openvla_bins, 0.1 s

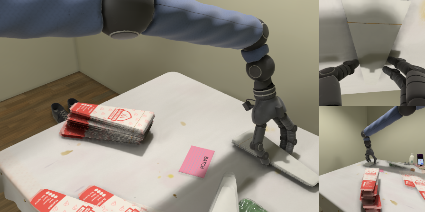R 343 136 1055, 26 92 30, 80 -38 46, 70, tips 0 -46 176, 15 51 178, -15 42 177. Camera 731, 0 -84 -55

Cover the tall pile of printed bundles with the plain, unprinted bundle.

128 116 120 128 128 128 92 128 128 128 128 128 128 128 128 128
